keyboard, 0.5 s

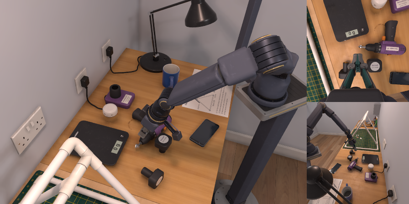R -2 779 642, -31 93 20, 52 -1 85, 0. Camera 922, 3 70 72, 100 -4 0

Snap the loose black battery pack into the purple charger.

> d33 f25 s47 i5 e4 j2 z48
